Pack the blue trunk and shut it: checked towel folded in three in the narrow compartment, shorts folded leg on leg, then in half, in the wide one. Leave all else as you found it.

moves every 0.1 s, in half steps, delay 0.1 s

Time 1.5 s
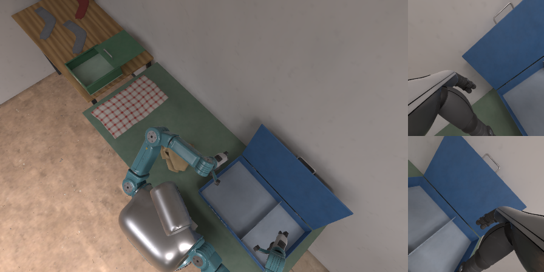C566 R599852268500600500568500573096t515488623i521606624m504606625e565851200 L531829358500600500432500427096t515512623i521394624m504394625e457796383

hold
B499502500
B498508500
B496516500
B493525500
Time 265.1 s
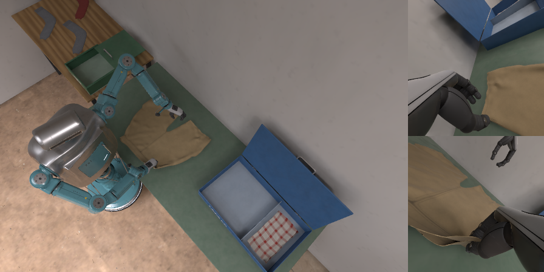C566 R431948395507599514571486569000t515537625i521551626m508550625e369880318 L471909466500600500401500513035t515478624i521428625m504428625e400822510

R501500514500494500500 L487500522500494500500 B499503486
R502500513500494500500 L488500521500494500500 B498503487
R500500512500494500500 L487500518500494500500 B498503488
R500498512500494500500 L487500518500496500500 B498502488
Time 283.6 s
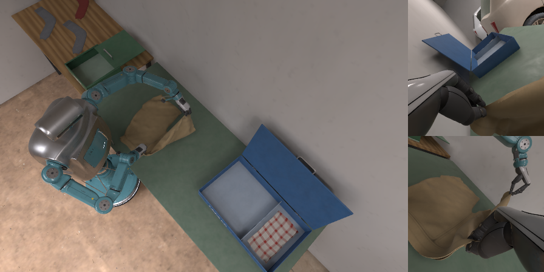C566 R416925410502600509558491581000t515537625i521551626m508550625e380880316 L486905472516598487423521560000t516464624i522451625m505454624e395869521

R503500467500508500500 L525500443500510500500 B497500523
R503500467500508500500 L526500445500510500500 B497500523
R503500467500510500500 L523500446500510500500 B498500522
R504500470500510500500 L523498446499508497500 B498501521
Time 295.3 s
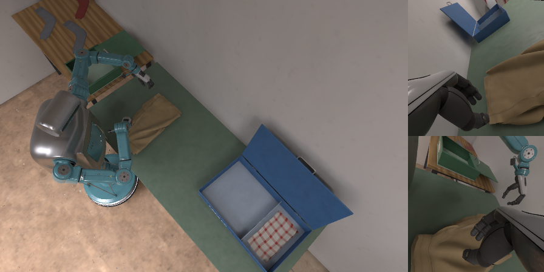C566 R394909446499600496508504600030t516524624i521570626m504570625e400880355 L414910530505600499406505535030t515476624i521431626m504431625e318860546

R552486494504532498500 L487484483501484505500
R553488492503532499500 L488486486500484504500
R555492491503532499500 L488488486500484504500
R553494492503530499500 L488492486501484503500
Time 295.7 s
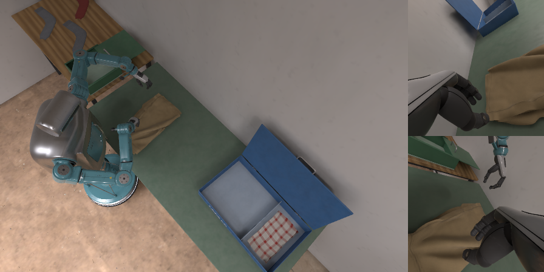C566 R405907444499600498531502595030t516524624i521570626m504570625e400879353 L411907527501600500403501523030t515476624i521431626m504431625e316861545

R548496494503526499500 L488496486501486503500
R538498495503520499500 L490496489499488502500e493512496
R528500496501516498500 L494498494499492502500e498514496
R515500498 L498500496e499512497
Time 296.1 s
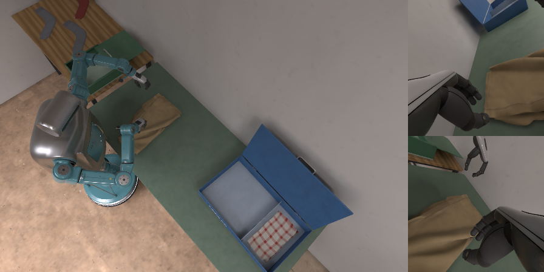C566 R414906443500600500546500589030t516524624i521570626m504570625e400878352 L408906525500600500401500514030t515476624i521431626m504431625e314863544

hold
hold
R498500499
hold
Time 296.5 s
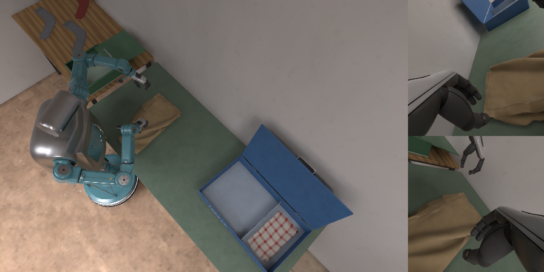C566 R415906443500600500547500588030t516524624i521570626m504570625e401878352 L408906524500600500401500514030t515476624i521431626m504431625e314864544

Le502514497
Le502532492
Le504542489
Le505546487
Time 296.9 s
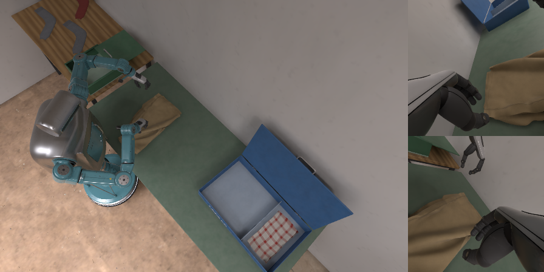C566 R414906443500600500547500588030t516524624i521570626m504570625e400878352 L408906524500600500401500514030t515476624i521431626m504431625e315869543

Le506546485
Le509550482
Le512552479
Le516554477
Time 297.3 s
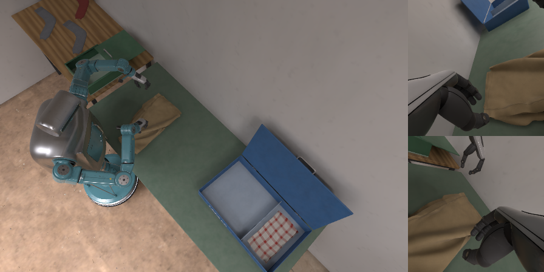C566 R414906443500600500547500588030t516524624i521570626m504570625e400878352 L408906524500600500401500514030t515476624i521431626m504431625e317880539

R506502494500504500500t500494500i500505500m500505500 L504502489t500505500i500495500m500495500e517538482
R512502484500510500500t500489500i500511500m500511500 L513502470t500511500i500489500m500489500
R519506472500516500500t500484500i500516500m500516500 L523504449t500516500i500484500m500484500
R525508461500520500500t500484500i500515500m500515500 L532508431500498500500t500516500i500484500m500484500
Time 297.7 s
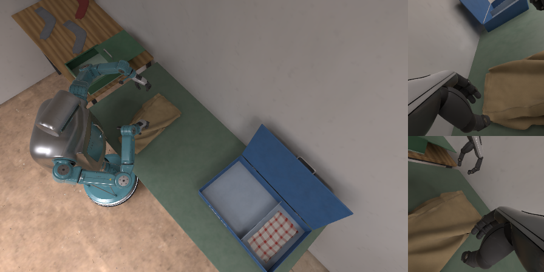C566 R417907440500600500553500585049t515515624i521579626m504579626e400879349 L411907518500600500401500514048t515485625i522421626m504421625e322884537

R531510456500524500500 L536510419
R532510454500524500500 L536508417e556492508
R532510454500524500500 L535508418e566508495
R531510456500524500500m500501500 L535510418498498499500e570526481
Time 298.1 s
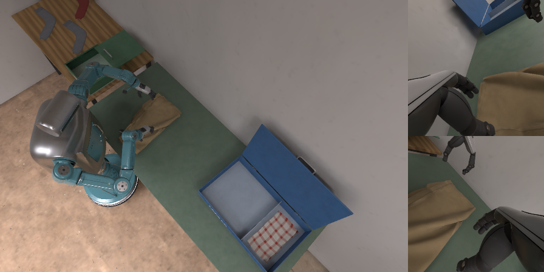C566 R423909430500600500567500574069t515504624i521589626m504589625e399881342 L418909501500600500401500513069t515495625i522411626m504411625e334882539

R531510456500524500500 L537510418e573540467
R531510456500526500500 L536510417e576546454
R531510456500526500500 L536510417500500500500
R531510456500524500500 L535510418
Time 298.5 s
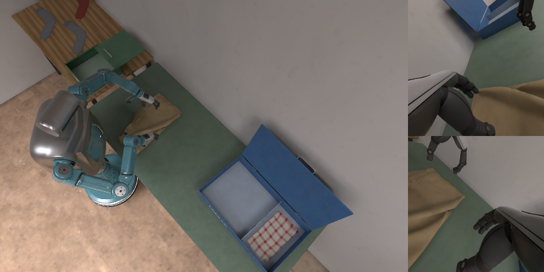C566 R430911421500600500580500560070t515504624i521589626m504589625e397882336 L426911483500600500401500512070t515495624i522411626m504411625e350891530

R531510456500524500500e495496474 L535508418
R532510454500524500500 L536508417
R531508456498524499500 L537510418501498498500
R529510455500524500500 L536510419
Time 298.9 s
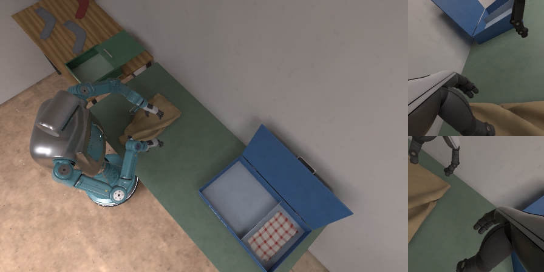C566 R436913411500600500589500545070t515504624i521589626m504589625e395882331 L433913466500600500401500511070t515495624i522411626m504411625e364897516

R531510456500524500500 L535510418
R531510456500526500500 L535508418498498499500
R530508457500524500500 L533508422
R527508458500522500500 L531508428
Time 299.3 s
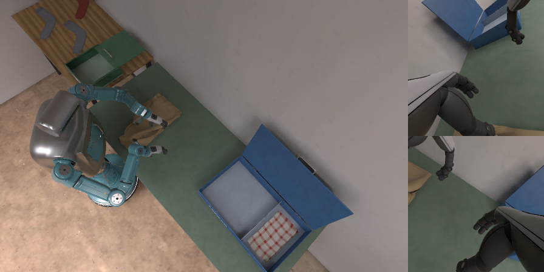C566 R443915401500600501596500529070t515504624i521589626m504589625e394883327 L440915448500600500400500510070t515495624i522411626m504411625e375900501

R522508467498518499500 L527508439
R517506475498514499500 L520506454
R510502487500508500500 L511504474
L503502490
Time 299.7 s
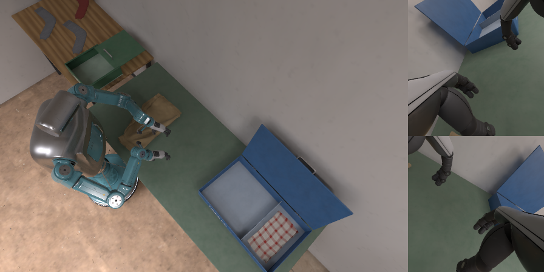C566 R447916396500600500598500518070t515504624i521589626m504589625e393883325 L445916438500600500400500510070t515495624i522411626m504411625e379900492

R500500500
hold
hold
B500499503
R500500500 B500496512
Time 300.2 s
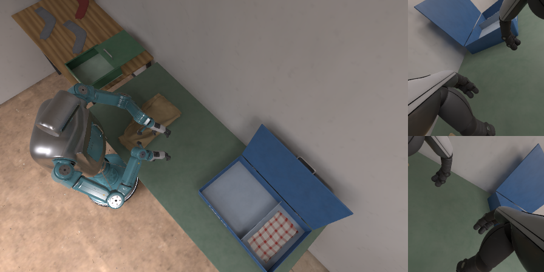C566 R447916396500600500598500518070t515504624i521589626m504589625e393883325 L445916438500600500400500510070t515495624i522411626m504411625e379900492

B500493523
B501490534
B501486545
B501483554
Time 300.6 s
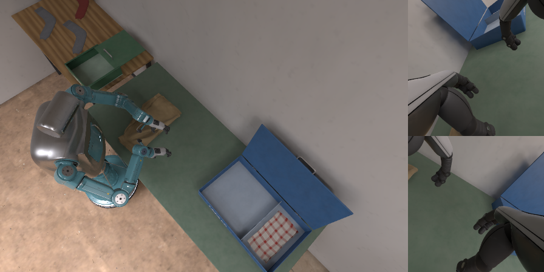C566 R448916405500600500596500528070t515504624i521589626m504589625e402883329 L442916447500600500400500500070t515495624i522411626m504411625e371900494

B501481561
B502480568
B502478573
B502477575
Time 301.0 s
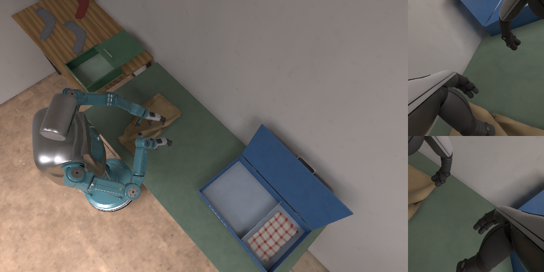C566 R448916423500600500588500547070t515504624i521589626m504589625e418883339 L433916463500600500402500479070t515495624i522411626m504411625e354900494

B502477576
B502477576
B502477574
B502479570
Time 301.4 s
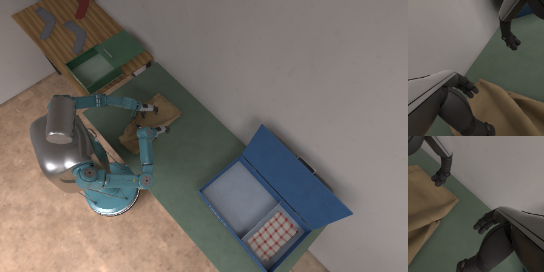C566 R443916443500600500575500566070t515504624i521589626m504589625e433883355 L420916478500600500410500457070t515495624i522411626m504411625e335900491

B502481564
B501483556
B501485547
B501488538
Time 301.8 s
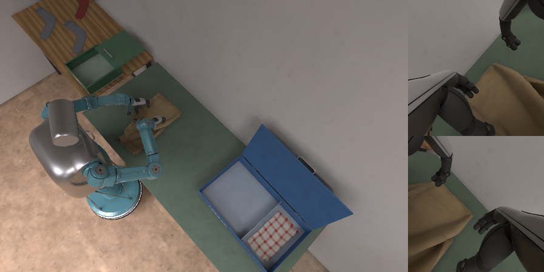C566 R437916457500600500562500579070t515504624i521589626m504589625e443883369 L407916488500600500419500442070t515495624i522411626m504411625e322900485

B501492528
B500495516
hold
hold
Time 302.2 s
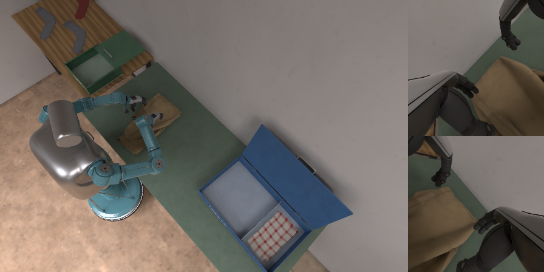C566 R434916461500600500557500582070t515504624i521589626m504589625e445883373 L403916490500600500422500437070t515495624i522411626m504411625e318900483

hold
hold
hold
hold
R500518500 L500518500
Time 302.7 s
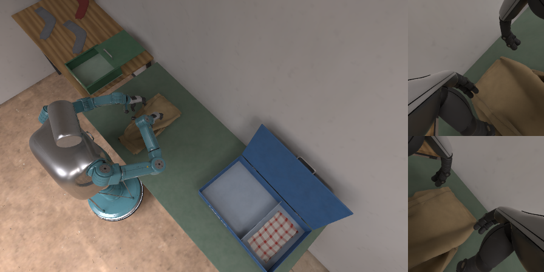C566 R434916461500600500558500582070t515504624i521589626m504589625e445883373 L403916490500600500422500437070t515495624i522411626m504411625e318900483

R499540502 L499540502500498500500
R499562502501502498500 L499562502
R497576501 L499576502501498498500
R497582501501502498500 L497582501501498498500
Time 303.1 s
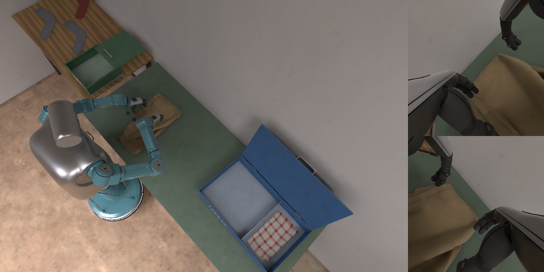C566 R434926461500600500558499581070t515504624i521589626m504589625e442888371 L403926490500600500423500437070t515495624i522411626m504411625e315904480

R499582502501504498500 L497582501501496498500
R499576502e482524494 L499576502
R497570501 L500570500
R499554502502502501500 L500554500501498498500
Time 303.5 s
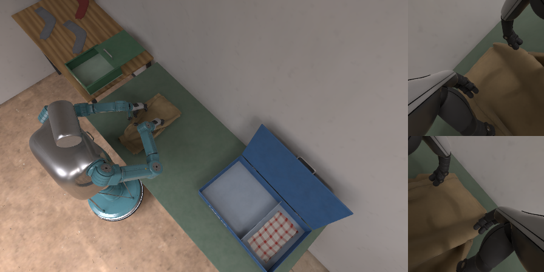C566 R434943462501600501560499580070t515504624i521589626m504589625e438894371 L403943491501600501424501435070t515495624i522411626m504411625e311908475

R499538502 L500538500
R500518500 L500520500
R500506500 L500506500
hold
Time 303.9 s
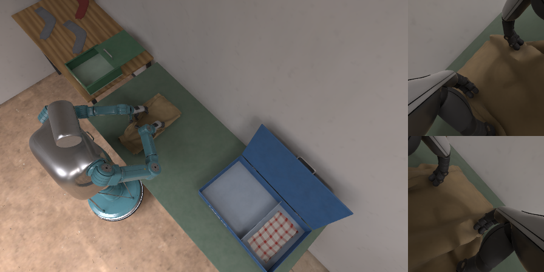C566 R434950462501600501560499580070t515504624i521589626m504589625e437896370 L403950491502600501424502435070t515495624i522411626m504411625e310909474

hold
R500506500 L500506500
R500510500 L500510500
R500508500 L500508500
hold
